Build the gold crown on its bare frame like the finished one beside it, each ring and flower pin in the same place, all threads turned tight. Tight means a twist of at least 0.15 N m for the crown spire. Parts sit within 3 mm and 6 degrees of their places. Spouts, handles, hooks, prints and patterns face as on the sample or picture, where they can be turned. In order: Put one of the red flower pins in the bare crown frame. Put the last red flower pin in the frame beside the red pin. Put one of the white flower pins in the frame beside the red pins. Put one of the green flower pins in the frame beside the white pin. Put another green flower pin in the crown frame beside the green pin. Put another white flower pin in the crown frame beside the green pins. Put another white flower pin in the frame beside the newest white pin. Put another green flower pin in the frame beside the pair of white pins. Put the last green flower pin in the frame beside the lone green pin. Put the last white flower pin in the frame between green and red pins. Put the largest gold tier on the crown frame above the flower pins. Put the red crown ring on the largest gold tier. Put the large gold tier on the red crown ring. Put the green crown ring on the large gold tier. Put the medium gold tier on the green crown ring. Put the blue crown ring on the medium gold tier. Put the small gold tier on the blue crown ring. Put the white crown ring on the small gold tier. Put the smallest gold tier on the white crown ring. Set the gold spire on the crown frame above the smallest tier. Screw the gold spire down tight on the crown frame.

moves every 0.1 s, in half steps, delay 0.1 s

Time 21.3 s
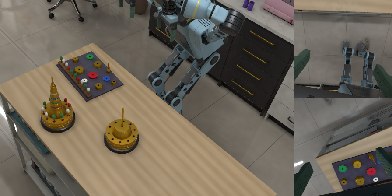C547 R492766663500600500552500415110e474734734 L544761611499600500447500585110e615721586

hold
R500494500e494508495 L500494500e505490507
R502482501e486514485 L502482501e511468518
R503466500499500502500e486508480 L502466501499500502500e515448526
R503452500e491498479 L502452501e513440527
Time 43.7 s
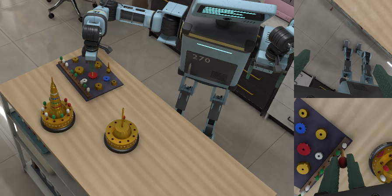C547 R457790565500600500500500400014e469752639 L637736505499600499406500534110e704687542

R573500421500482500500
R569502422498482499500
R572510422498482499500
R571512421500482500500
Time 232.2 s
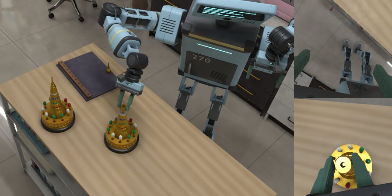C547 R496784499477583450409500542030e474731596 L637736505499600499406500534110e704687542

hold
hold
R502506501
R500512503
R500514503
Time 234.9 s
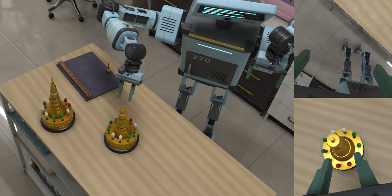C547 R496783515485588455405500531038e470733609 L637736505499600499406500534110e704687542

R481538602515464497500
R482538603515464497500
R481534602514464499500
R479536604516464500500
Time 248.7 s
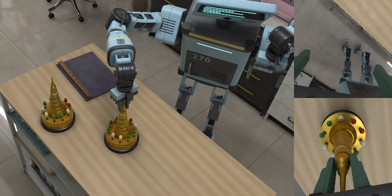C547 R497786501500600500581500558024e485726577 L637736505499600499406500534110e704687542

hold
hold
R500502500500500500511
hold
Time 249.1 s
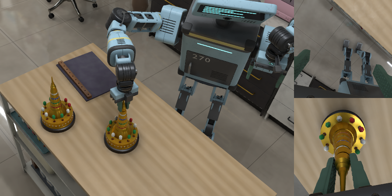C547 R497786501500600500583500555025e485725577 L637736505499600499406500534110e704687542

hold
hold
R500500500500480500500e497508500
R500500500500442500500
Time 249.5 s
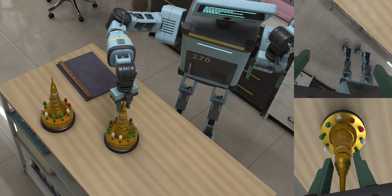C547 R497786501500600500582500557035e485725577 L637736505499600499406500534110e704687542

R500500500500414500500
R501492498499398502500e494510500
R500500500500392500500e493516499
R500502500500390500500
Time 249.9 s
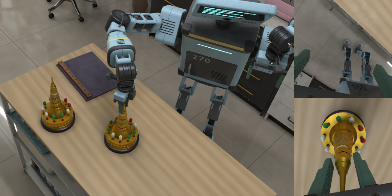C547 R497786501500600500530500595035e484728577 L637736505499600499406500534110e704688542

R499506502502390501500e496510499
R500500500500392500500
R500500500500390500500e494512500
R500498500499390502500
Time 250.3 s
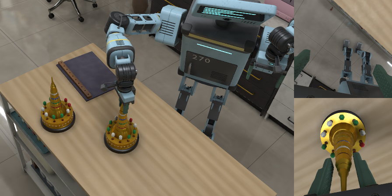C547 R497786501500600500450500586035e483730577 L637736505499600499406500534110e704688541

R500502500500390500500e494512500 Le500500500
R500498500500390500500
R500502500500390500500e496514502
R500500500500390500500
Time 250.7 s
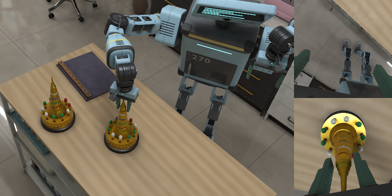C547 R497786501500600500402500520035e482732577 L637736505499600499406500534110e704688542

R500500500500392500500
R500500500499392502500e497508500
R500500500499390502500
R500500500500390500500e498508499
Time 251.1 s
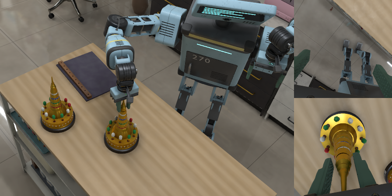C547 R497786501500600500419499442035e482734577 L637736505499600499406500534110e704688542

R500500500500390500500
R498500499500390500500e498510499
R500502500500390500500
R500500500500392500500
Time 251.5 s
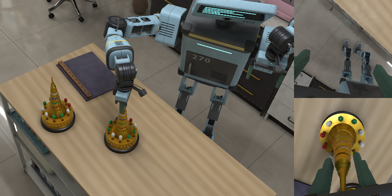C547 R497786500500600500488500401035e481736577 L637736505499600499406500534110e704687542

R500500500500392500500
R500500500500390500500
R500500500499390502500
R500500500499390502500
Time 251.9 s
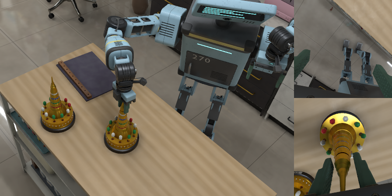C547 R496786501501600500565499424035e481736577 L637736505499600499406500534110e704687542

R500500500502394501500e501508496
R500500500502402501500
R500502500500428500500
R500502500500466500500
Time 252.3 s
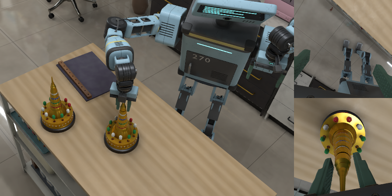C547 R496786501500600500599500489035e481736576 L637736505499600499406500534110e704687542

hold
hold
R500498500500500500465
hold
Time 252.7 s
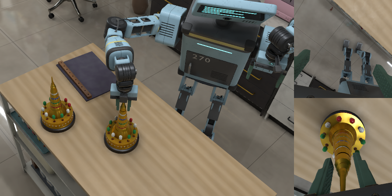C547 R496786501500600500600500498034e481736576 L637736505499600499406500534110e704687542

hold
R501500498
R501500498500522500500
R501500498500558500500e500500500
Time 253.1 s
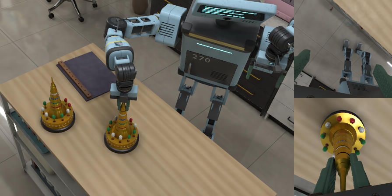C547 R496786501500600501600500496024e481736576 L637736505499600499406500534110e704687542

R500500500500586500500
R500502500500600500500e500498500
R501502498500608500500
R501502498500610500500
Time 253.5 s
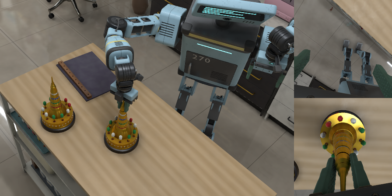C547 R496786501500600500576500435024e481736577 L637736505499600499406500534110e704687542

R501502498500610500500e500496503
R501502498498612499500
R501502498498610499500
R501502498500610500500e503492500
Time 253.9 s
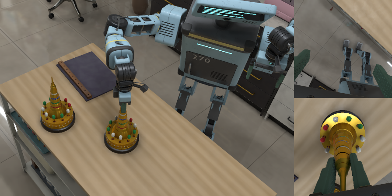C547 R496786501500600500503500400024e482734577 L637736505499600499406500534110e704688542

R501502498500608500500
R501502498498610499500e500494503
R501502498498610499500
R501502498498608499500e501496498
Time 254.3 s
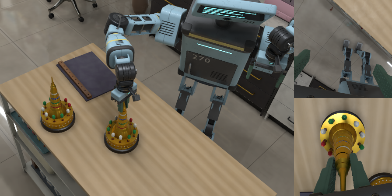C547 R496786501500600500428500430024e482732577 L637736505499600499406500534110e704687542

R501502498500610500500
R501502498498610499500e501494498
R501502498498610499500
R501502498498610499500
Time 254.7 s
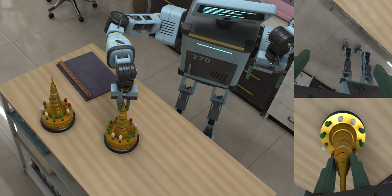C547 R496787501499600500400499505024e483730577 L637737505499600500406500534110e704687542

R501502498500610500500e503494497
R501502498500610497500
R501502498500610497500
R501502498500610500500e506488500
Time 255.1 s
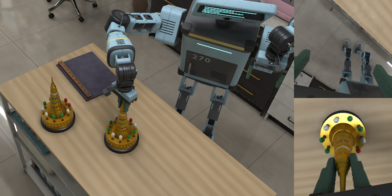C547 R496787501500600500436500577024e484728577 L637736505499600499406500534110e704687542

R501502498500612500500
R501502498500610500500
R501502498498610499500e504490498
R501502498498610499500
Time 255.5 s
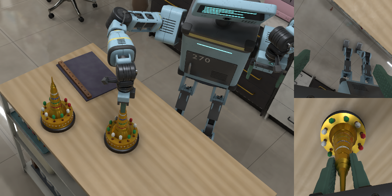C547 R496787501499600500515500599024e485724577 L637736505499600499406500534110e704687542

R501502498498604499500e504490501
R501502498500598497500
R501502498501572498500
R501500498500532500500
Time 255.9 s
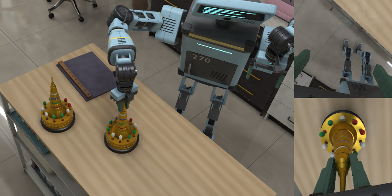C547 R496787501500600500579500562024e486722577 L637736505499600499406500534110e704687542

R501500498500508500500
hold
hold
R501500498500498500511
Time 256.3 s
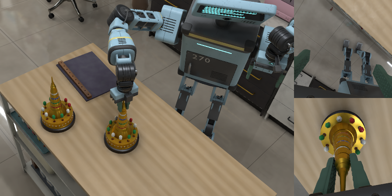C547 R496787501500600501584500555024e487721577 L637736505499600499406500534110e704687542

hold
hold
hold
R499500502500480500500
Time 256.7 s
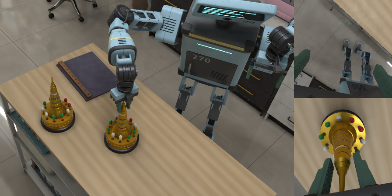C547 R497787500500600501583500555035e487721577 L637736505499600499406500534110e704687542

R499500502500442500500e490516502
R499500502500412500500
R499502502500400500500
R501502498500394500500e494514500
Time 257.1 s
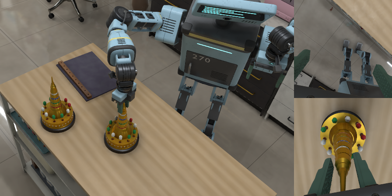C547 R496787501500600500549500587035e486723577 L637736505499600499406500534110e704687542

R501500498500390500500
R499500502500390500500
R500496500499390502500e492514503
R500502500499390502500
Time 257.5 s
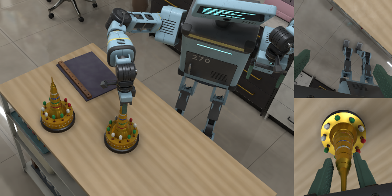C547 R497786501500600500469500595035e485726577 L637736505499600499406500534110e704688542

R500502500500390500500
R500500500500390500500e494512498
R500500500500390500500
R500500500500392500500
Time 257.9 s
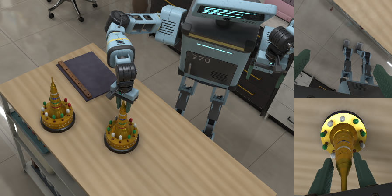C547 R497787501500600500409500541035e483729577 L637736505499600499406500534110e704687542

R499500502499390502500e494510500
R500500500499388502500
R500502500500390500500e496514499 Le500500500
R500496500500392500500
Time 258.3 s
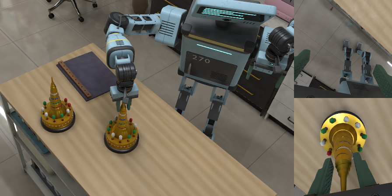C547 R497787501500600500409500459035e482731577 L637736505500600500406500534110e704688541

R499502502502392501500
R500502500500390500500e498512496
R501500498500390500500
R498500499500390500500e498510499
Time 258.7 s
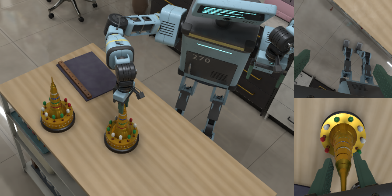C547 R497787501500600500468500405035e482733577 L637736505499600499406500534110e704687542

R500502500500390500500
R500500500500392500500e497512500
R500500500499390502500
R500500500499390502500
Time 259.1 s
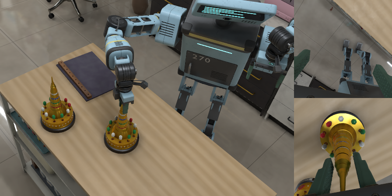C547 R496787501500600500548500412035e482735577 L637737505499600500406500534110e704687542

R500500500500390500500e500506497
R500500500500394500500
R500502500500402500500e498510499
R500500500502428501500
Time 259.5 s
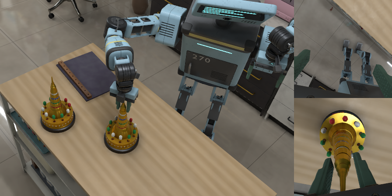C547 R496787501501600500596499474035e481736577 L637736505499600499406500534110e704687542

R500500500502466501500
hold
hold
R500500500500500500465
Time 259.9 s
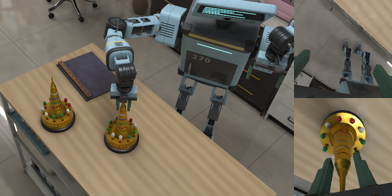C547 R497787501500600501600500498035e481737576 L637736505499600499406500534110e704687542

hold
hold
hold
R500500500498520499500
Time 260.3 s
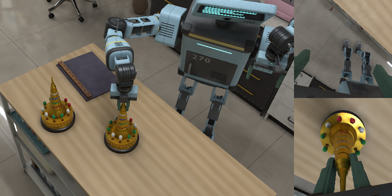C547 R496787501500600501600500498025e481737576 L637736505499600499406500534110e704687542

R500500500498558499500
R500502500500588500500e500500500
R500502500500602500500
R500502500500608500500
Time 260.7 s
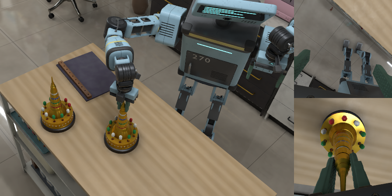C547 R496787501500600500588500452025e481736577 L637736505499600499406500534110e704687542

R500502500500610500500e500494503
R501502498500610500500
R501502498498610499500e501494498
R501502498498608499500
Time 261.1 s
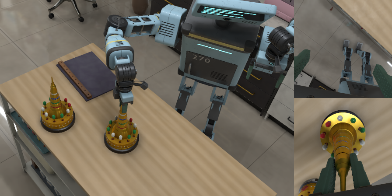C547 R496787501500600500524500403025e482734577 L637736505499600499406500534110e704688541

R501502498498610499500e500494503
R501502498498610499500
R501502498498610499500e500494503
R501502498498610499500
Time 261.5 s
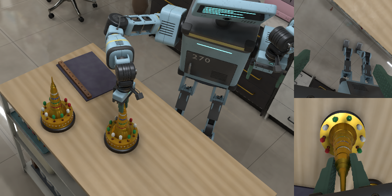C547 R496787501500600500444500417025e482732577 L637736505499600499406500534110e704687542

R501502498498608499500e500498500
R501502498500610500500
R501502498500612500500
R501502498500610500500e504492498
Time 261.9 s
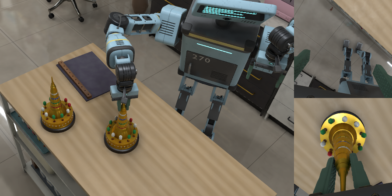C547 R496787501499600500401499485025e482731577 L637736505499600499406500534110e704687542

R501502498498608499500
R501502498498610499500
R501502498501610498500e504492498
R501502498501608498500
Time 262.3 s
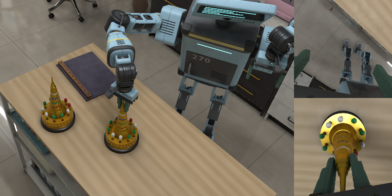C547 R496787501499600500422500563024e483728577 L637736505499600499406500534110e704687542

R501502498500610500500
R501502498500610500500e504490501
R501502498498610499500
R501502498498610499500e502494501
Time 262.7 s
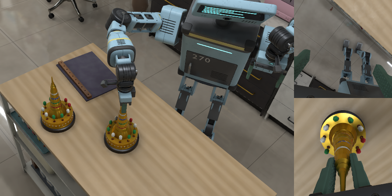C547 R496787501499600500494500600024e485726577 L637736505499600499406500534110e704687542

R501502498500610500500
R501502498500606500500
R500502500498598499500
R500502500498572499500e502494501
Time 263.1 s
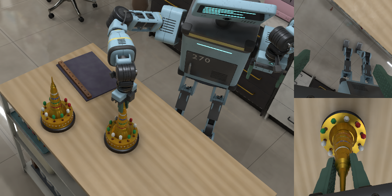C547 R496787501500600500568500573024e486723577 L637736505499600499406500534110e704687542

R500500500501532498500
hold
R500500500500500500500
hold
hold
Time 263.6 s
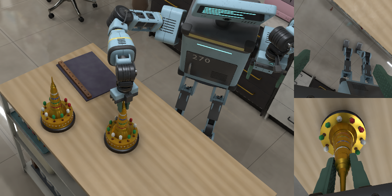C547 R496787501500600500583500555024e486722577 L637736505499600499406500534110e704688542

R500500500500500500511
hold
hold
hold
R500500500500480500500
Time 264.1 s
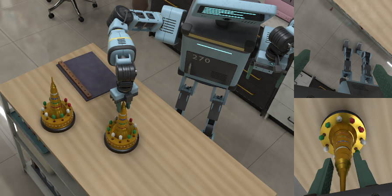C547 R496787501500600500583500555035e486722577 L637736505499600499406500534110e704688542

R500500500500442500500
R500500500500412500500e492516501
R500500500500400500500
R500502500500394500500
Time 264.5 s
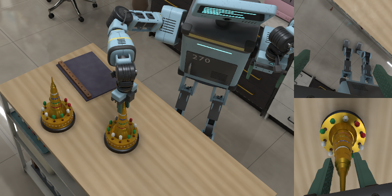C547 R497787501500600501556500583035e486724577 L637736505499600499406500534110e704687542

R500502500499390502500e493516499
R500500500499388502500
R500500500500390500500
R501496498500392500500e496510499
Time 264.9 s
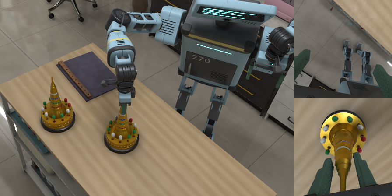C547 R496788501500600500478500598035e484727577 L637737505500600500406500534110e704688541

R500502500500392500500
R498502499499390502500
R500504500500388500500e494512500
R500498500500390500500
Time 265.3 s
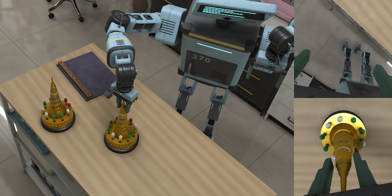C547 R496787501500600500414500550035e483729577 L637736505499600499406500534110e704687542

R499500502499392502500e493512502
R500498500499390502500
R500502500500390500500e496514499 Le500500500
R501498498500390500500
